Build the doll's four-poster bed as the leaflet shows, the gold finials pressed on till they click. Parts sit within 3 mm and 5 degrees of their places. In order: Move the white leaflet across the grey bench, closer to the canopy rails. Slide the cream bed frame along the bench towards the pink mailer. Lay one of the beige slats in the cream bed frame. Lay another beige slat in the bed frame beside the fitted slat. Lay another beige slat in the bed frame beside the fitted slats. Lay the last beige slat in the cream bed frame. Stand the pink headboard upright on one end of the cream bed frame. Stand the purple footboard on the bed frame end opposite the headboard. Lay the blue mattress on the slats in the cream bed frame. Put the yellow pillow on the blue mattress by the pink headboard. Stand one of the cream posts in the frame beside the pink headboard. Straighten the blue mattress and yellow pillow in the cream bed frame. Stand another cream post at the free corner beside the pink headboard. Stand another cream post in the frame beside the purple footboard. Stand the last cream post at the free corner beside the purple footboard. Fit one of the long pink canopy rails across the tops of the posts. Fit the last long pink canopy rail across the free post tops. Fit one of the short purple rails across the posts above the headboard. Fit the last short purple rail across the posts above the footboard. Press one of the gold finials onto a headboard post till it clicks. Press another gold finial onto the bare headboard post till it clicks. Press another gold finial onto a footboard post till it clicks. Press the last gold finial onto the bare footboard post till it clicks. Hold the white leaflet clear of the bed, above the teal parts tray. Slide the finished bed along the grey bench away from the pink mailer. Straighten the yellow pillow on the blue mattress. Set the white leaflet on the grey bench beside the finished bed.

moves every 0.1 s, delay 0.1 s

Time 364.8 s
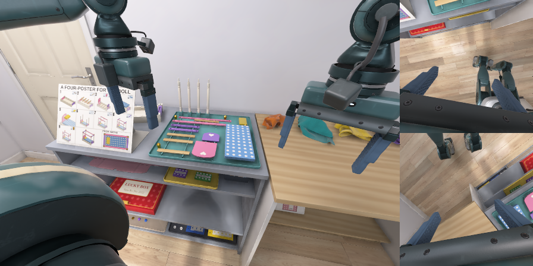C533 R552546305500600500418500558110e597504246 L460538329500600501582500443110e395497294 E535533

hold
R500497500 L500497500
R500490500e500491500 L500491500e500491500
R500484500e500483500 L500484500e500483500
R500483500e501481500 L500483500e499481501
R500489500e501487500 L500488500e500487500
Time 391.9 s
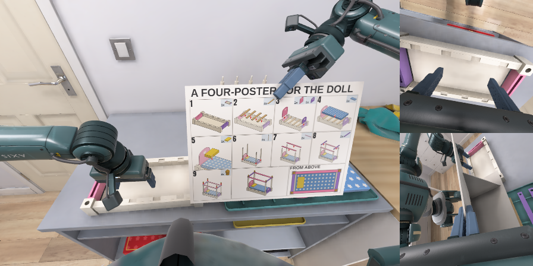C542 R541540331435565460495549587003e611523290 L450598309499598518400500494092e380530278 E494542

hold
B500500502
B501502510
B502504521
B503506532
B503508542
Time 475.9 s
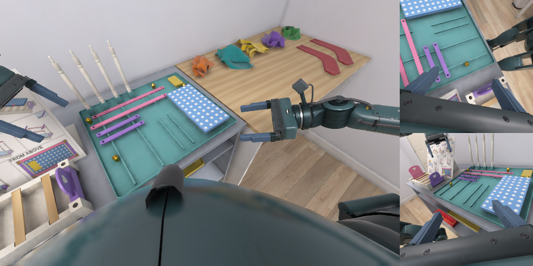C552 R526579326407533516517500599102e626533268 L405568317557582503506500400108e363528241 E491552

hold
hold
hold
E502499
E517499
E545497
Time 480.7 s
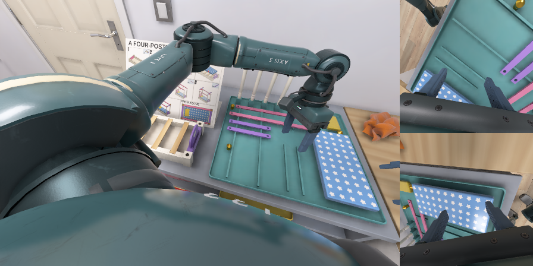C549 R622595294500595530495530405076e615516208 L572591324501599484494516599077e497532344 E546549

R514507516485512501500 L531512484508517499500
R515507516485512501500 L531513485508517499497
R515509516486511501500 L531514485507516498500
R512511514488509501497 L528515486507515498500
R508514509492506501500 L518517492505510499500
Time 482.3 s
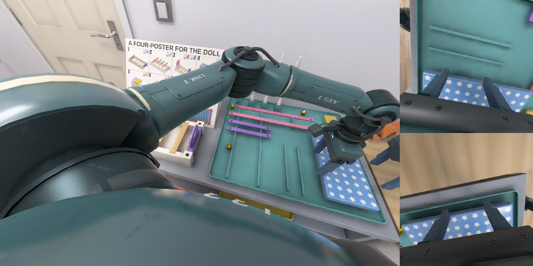C549 R631605304500600501472501404070e604529237 L590605316500600500528500596071e518538328 E546549

R500517501 L502518502
R499515501 L502516501
R500512500 L502513500
R498507500 L503507499
R496502501 L504502499
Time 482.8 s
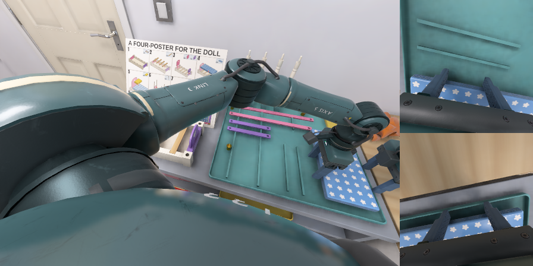C549 R631613304500600500472500404070e603534239 L592613316500600500527500596071e519542326 E546549

R494500502 L505500498
R494500502 L505500498
R495499502 L505500499
R494500502 L505500499
L505499498
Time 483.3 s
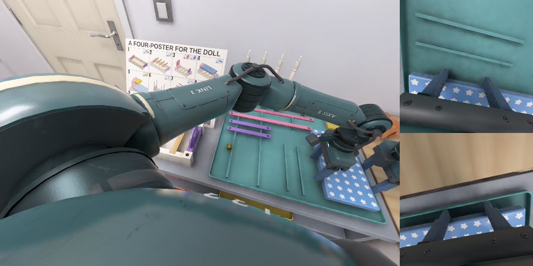C549 R630613304501600500471500404070e603533239 L593614316500600500527500596071e521543323 E546549

R493501502 L505499498
hold
hold
R493492503 L505491498
R493484502 L504482498
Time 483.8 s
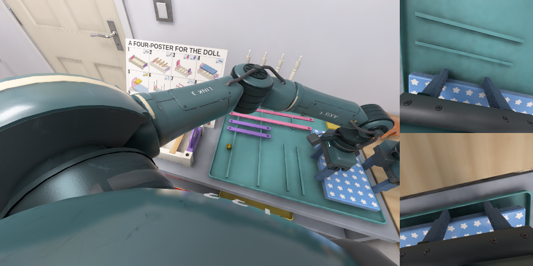C549 R630612304502600499471500404070e603532239 L594613316499600500528500596071e521542323 E546549

R492477501 L503476496
R491476498501498502500 L502474492500499498500
R490475492501496502500 L500473484500497498500
R488475486500494502500 L497472476500495499500
R486475480500493502500 L494474468499494499500
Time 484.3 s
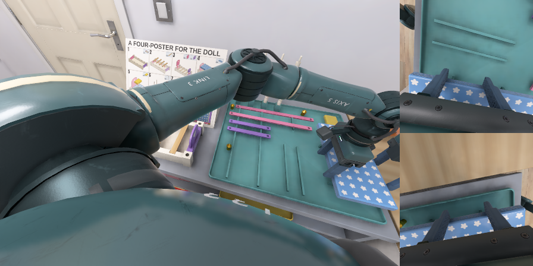C549 R628600300502600500475501403070e607522232 L592600310499600501523500597071e520535325 E546549

R485477476500492502500e509473472 L493475463499493498500e500482501
R484477474500491502500 L492476461500492498500
R483477473500491502500 L491476460500492499500
R484478473500492502500 L491476461500492499500
R484478473499492502500 L492476461500492499500
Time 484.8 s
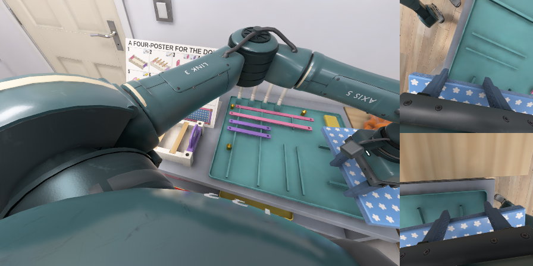C549 R623588286502600501489501401070e611509215 L586588291499600501509499600071e520526325 E546549

R485479473499492502500 L492477462500493499500
R485479473499492502500 L493478463499493499500
R487483479499494502500 L495482470500494499500
R490488486499495502500 L497487480500496499500
R492494493 L500493490
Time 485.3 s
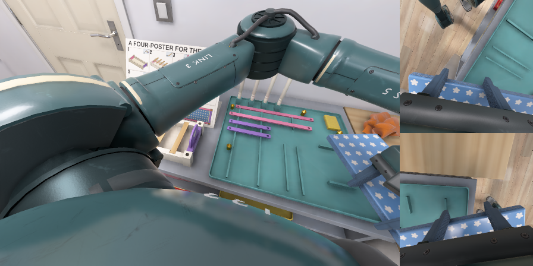C549 R618579275502600500500500400070e612504204 L582579275499600501498499600071e523521321 E546549

hold
hold
hold
R496500500 B500500501
B500500503
B500501505
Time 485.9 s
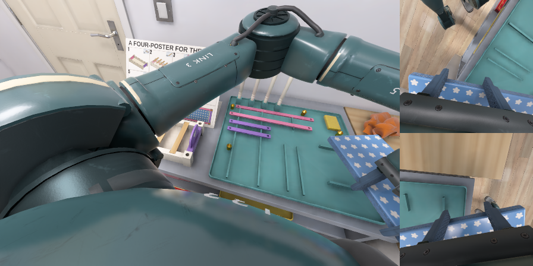C549 R618578273502600500502500400070e612503201 L581578274499600500497500600071e523520320 E546549

B500501507
B500501510
B500501512
B500501514
B500501515
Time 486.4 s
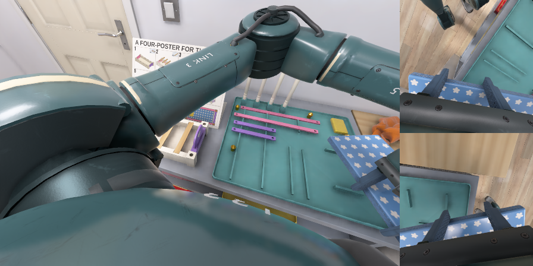C549 R618578273502600500502500400070e612503201 L581578274499600500497500600071e524520320 E546549

B500501517
B501502517
B501502517
B500502516
B500501516
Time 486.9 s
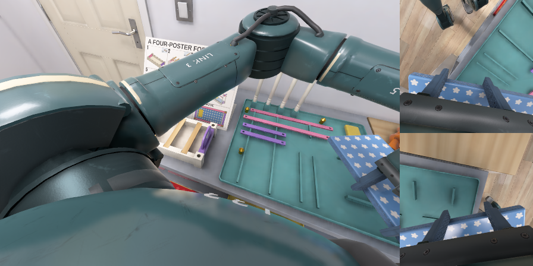C549 R618578273502600500502500400070e612503200 L581578273499600500497500600071e524520319 E546549

B500501515
B500501514
B500501511
B500501509
B500501507
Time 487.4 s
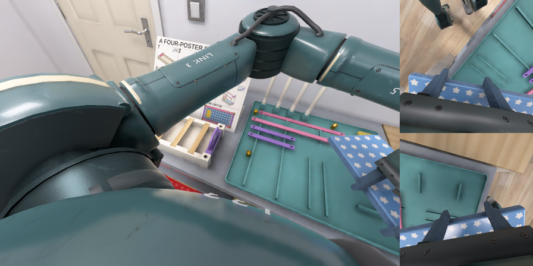C549 R618578273502600500502500400070e612503201 L581578274499600500497500600071e523520320 E546549

B500500504
B500500502
B500500502
B500500504
B500501506
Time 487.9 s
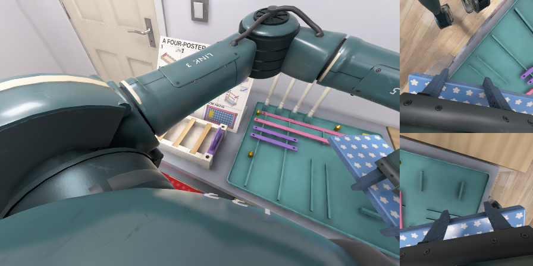C549 R618578273502600500502500400070e612503201 L581578274499600500497500600071e523520320 E546549

B500501509
B500501511
B501501513
B501501515
B500501516
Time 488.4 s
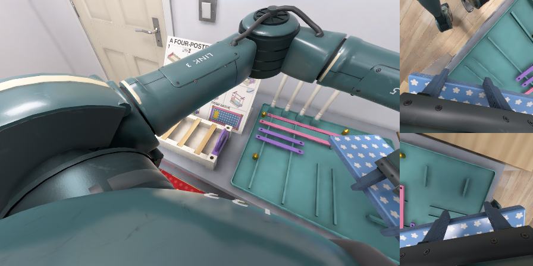C549 R618578273502600500502500400070e612503201 L581578274499600500497500600071e523520320 E546549

B500502517
B500502517
B500502517
B500501516
B500501515
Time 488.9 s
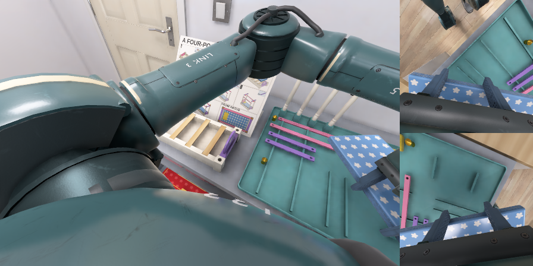C549 R618578273502600500502500400070e612503201 L581578274499600500497500600071e524520320 E546549

B500501514
B500501513
B501501511
B501501508
B500501505
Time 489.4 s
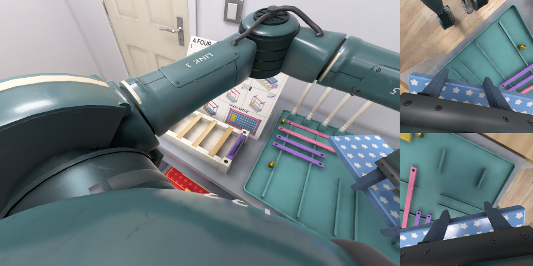C549 R618578273502600500502500400070e612503201 L581578273499600500497500600071e523520320 E546549

hold
B500500502
B500500503
B500500505
B500501508
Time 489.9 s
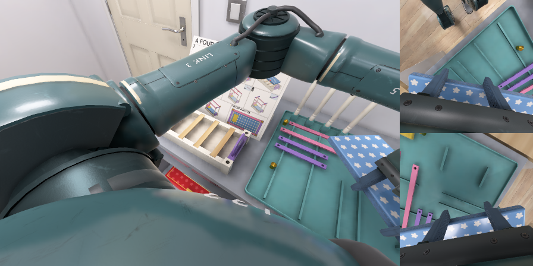C549 R618578273502600500502500400070e612503201 L581578274499600500497500600071e523520320 E546549

B500501510
B500501512
B500501514
B500501516
B501501516
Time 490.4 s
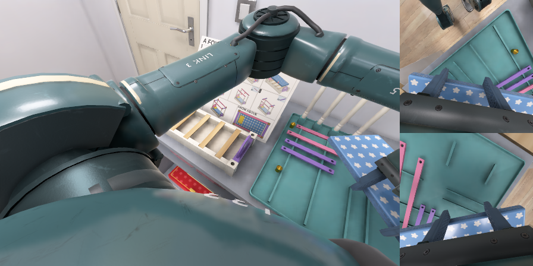C549 R618578273502600500502500400070e612503201 L581578274499600500497500600071e524520320 E546549

B501502517
B500502517
B500502517
B500501516
B500501514
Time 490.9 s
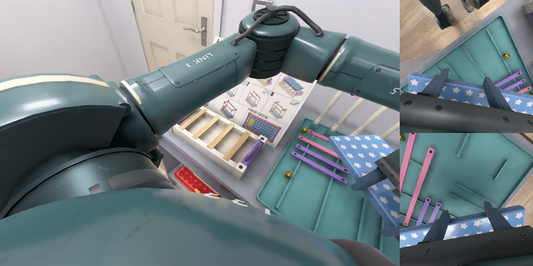C549 R618578273502600500502500400070e612503201 L581578274499600500497500600071e523520320 E546549

B500501513
B500501511
B500501509
B500501507
B500500505
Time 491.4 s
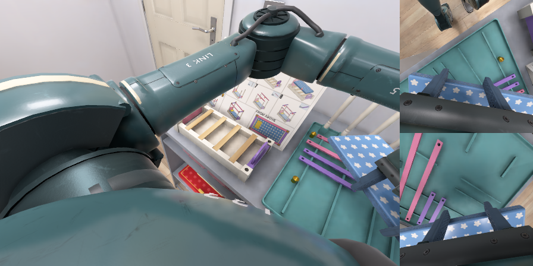C549 R618578273502600500502500400070e612503201 L581578274499600500497500600071e523520320 E546549

hold
B500500501
B500501503
B500501507
B501501510
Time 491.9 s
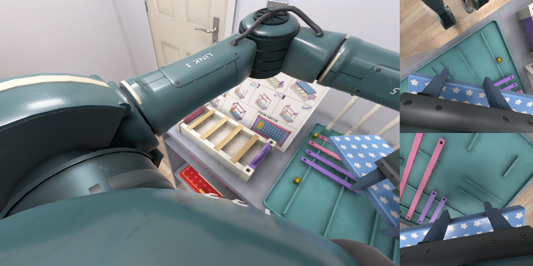C549 R618578273502600500502500400070e612503201 L581578274499600500497500600071e523520320 E546549

B501501511
B500501513
B500501515
B500501516
B500501517
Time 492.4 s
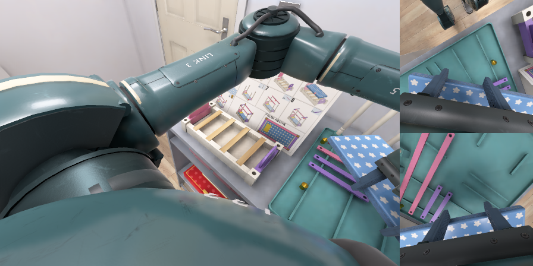C549 R618578273502600500502500400070e612503201 L581578274499600500497500600071e524520320 E546549

B500502517
B500502517
B500501516
B500501515
B501501514
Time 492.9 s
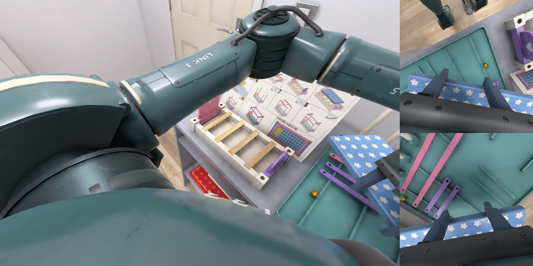C549 R618578273502600500502500400070e612503201 L581578274499600500497500600071e523520320 E546549

B501501512
B500501510
B500501508
B500501505
B500500502
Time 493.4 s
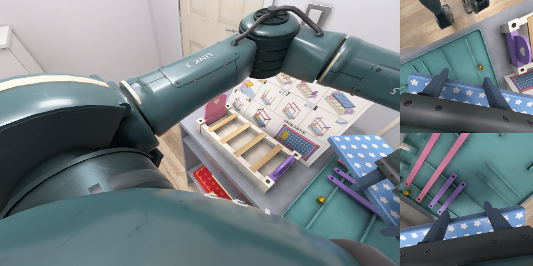C549 R618578273502600500502500400070e612503201 L581578274499600500497500600071e523520320 E546549

B500500502
B500500503
B500501505
B500501508
B500501511
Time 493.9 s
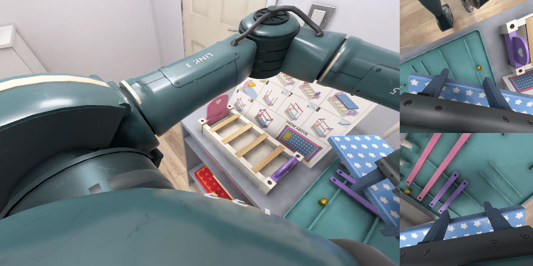C549 R618578273502600500502500400070e612503201 L581578274499600500497500600071e523520320 E546549

B500501513
B500501514
B500501515
B500501516
B500502517
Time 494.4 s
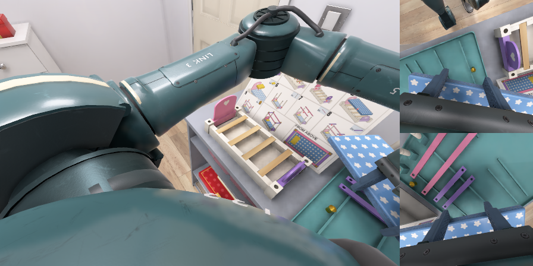C549 R618578273502600500502500400070e612503201 L581578274499600500497500600071e523520320 E546549

B501502517
B501501517
B500501516
B500501514
B500501513
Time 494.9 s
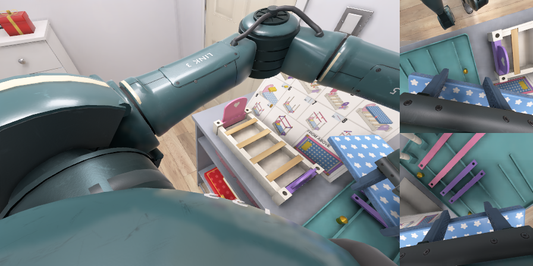C549 R618578273502600500502500400070e612503202 L581578274499600500497500600071e523520320 E546549

B500501511
B500501509
B500501506
B500501504
hold
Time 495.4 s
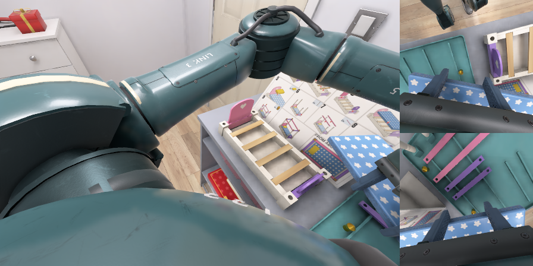C549 R618578273502600500502500400070e612503201 L581578274499600500497500600071e523520320 E546549

B500500502
B500500504
B500500507
B500501510
B500501512
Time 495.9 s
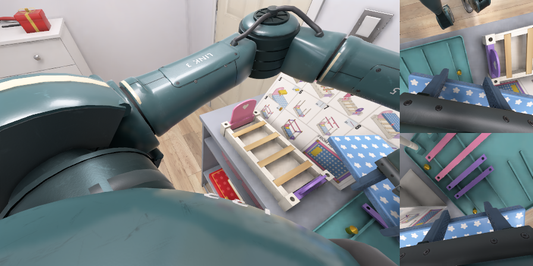C549 R618578273502600500502500400070e612503201 L581578274499600500497500600071e523520320 E546549

B501501514
B501501515
B500502516
B500502516
B500501517
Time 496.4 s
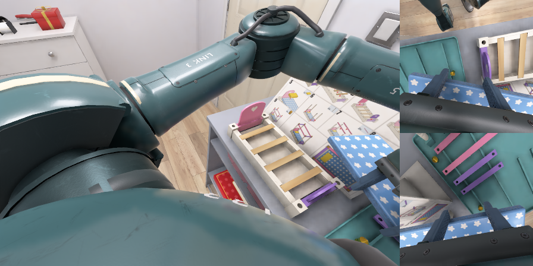C549 R618578273502600500502500400070e612503201 L581578274499600500497500600071e523520320 E546549

B500501517
B500501516
B500502515
B500502514
B500501512
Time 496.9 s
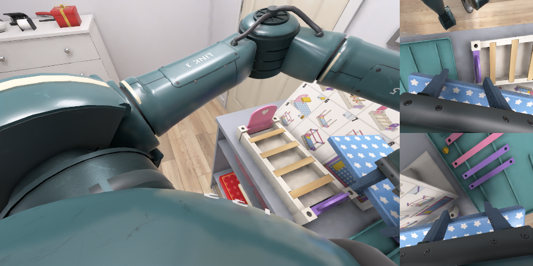C549 R618578273502600500502500400070e612503201 L581578274499600500497500600071e524520320 E546549

B501500510
B501500507
B500501505
hold
B500500502
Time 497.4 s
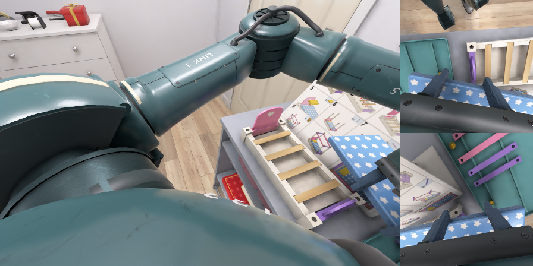C549 R618578273502600500502500400070e612503201 L581578274499600500497500600071e523520320 E546549

B500500503
B500500506
B500501508
B500501511
B500501513
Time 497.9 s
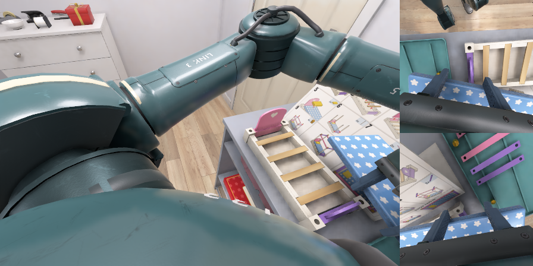C549 R618578273502600500502500400070e612503201 L581578274499600500497500600071e523520320 E546549

B500501514
B500502515
B501502516
B501501517
B500501517
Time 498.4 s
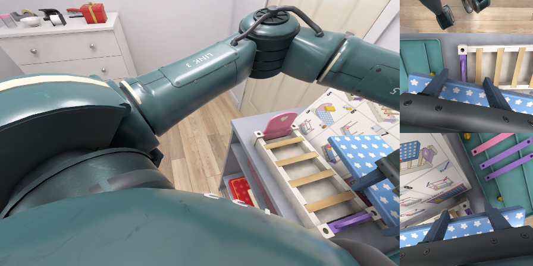C549 R618578273502600500502500400070e612503201 L581578273499600500497500600071e523520320 E546549

B500502517
B500502516
B500501515
B500501513
B500501511
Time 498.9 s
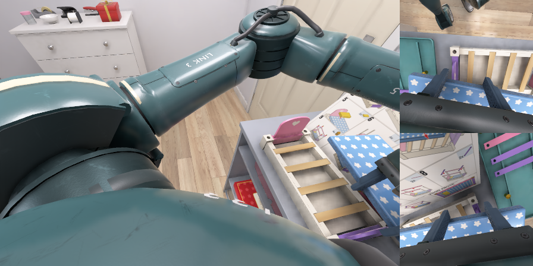C549 R618578273502600500502500400070e612503202 L581578274499600500497500600071e523520320 E546549

B500501508
B500500506
hold
B500500502
B500501502
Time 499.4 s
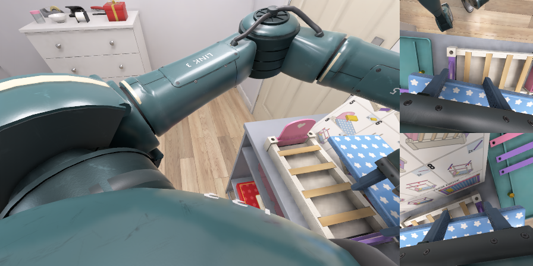C549 R618578273502600500502500400070e612503202 L581578274499600500497500600071e523520320 E546549

B500501505
B500501507
B500500510
B501501512
B501501514
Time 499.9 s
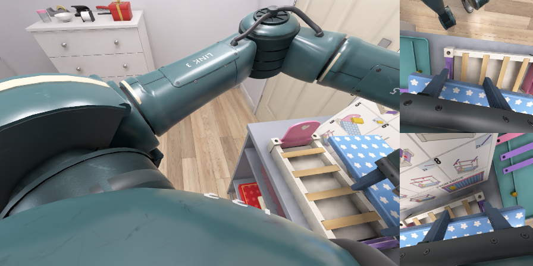C549 R618578274502600500502500400070e612503202 L581578274499600500497500600071e523520320 E546549

B500501515
B500501516
B500502517
B500502517
B500502517
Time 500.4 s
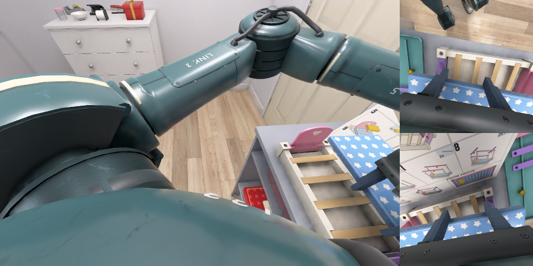C549 R618578273502600500502500400070e612503201 L581578273499600500497500600071e523520320 E546549

B500501516
B500501515
B500501513
B501501511
B501501509
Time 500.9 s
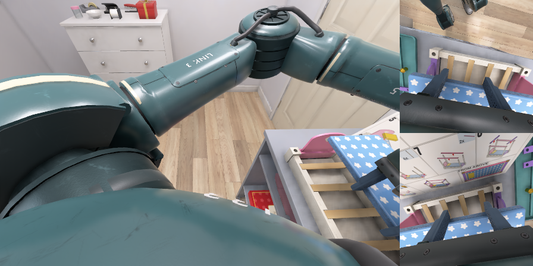C549 R618578273502600500502500400070e612503201 L581578274499600500497500600071e524520320 E546549

B500501507
B500500504
B500500503
B500500506
B500501511
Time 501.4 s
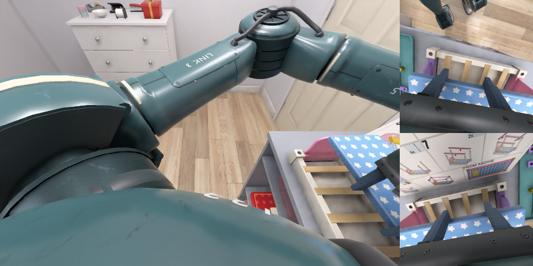C549 R618578273502600500502500400070e612503202 L581578274499600500497500600071e523520320 E546549

B500501510
hold
hold
hold
R500500500500500500500 L500500500500500500500
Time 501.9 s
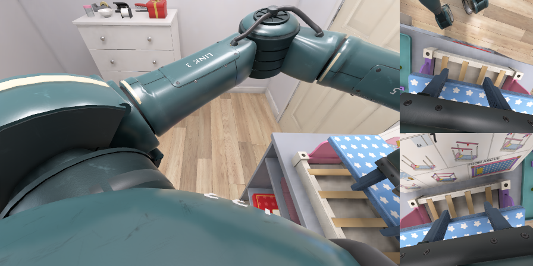C549 R618578273502600500502500400070e612503202 L581578274499600500497500600071e523520320 E546549

E493500
E473500
E444500
E411501
E382501
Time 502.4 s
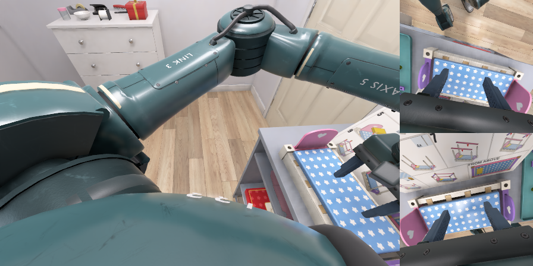C549 R611578290502600500515500401070e615503217 L575578285499600500483500599071e511520323 E538549

E360501
E348501
E349501
E361501
E383500
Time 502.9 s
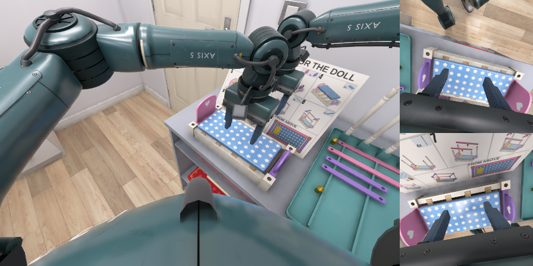C549 R540578351501600501579500438070e592503301 L517578323499600499421500561071e444520307 E495549

E413500
E448500
hold
hold
hold
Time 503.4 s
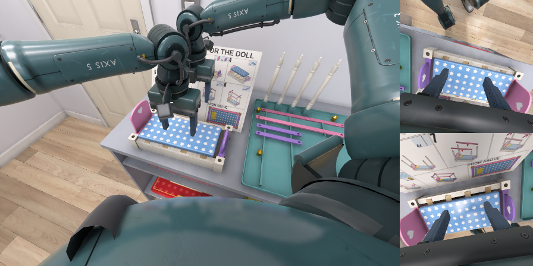C549 R493578359501600502596500471070e559503331 L481578324500600499404500528071e420520283 E474549

hold
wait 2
R505504500500501500500 L505504502500501500500
R510510500500502500500 L509510504500502500500
R510516500500502500500e509511502 L508516504500502500500
R505520501e506517505 L504519503
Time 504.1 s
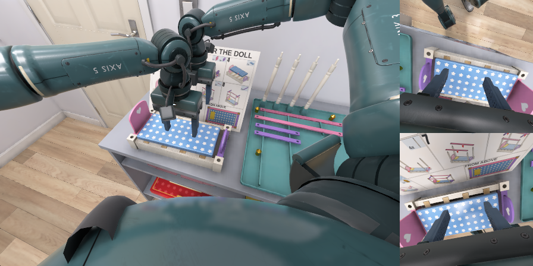C549 R494580359501600502595500470070e560504332 L483581325500600499404500529071e421521283 E473549

R501521501 L500520501
R499521501 L499521501
R499521500 L499521500
R498521500 L499521500
R498521501 L498521501
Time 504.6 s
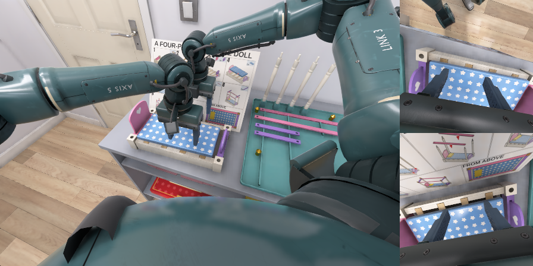C549 R495592359501600502595500470070e561511334 L483592326500600499404500529071e422527284 E473549

R498521501 L498520501
R499518500 L498518501
R499515500 L499516500
R499509500 L500509500
L500503500
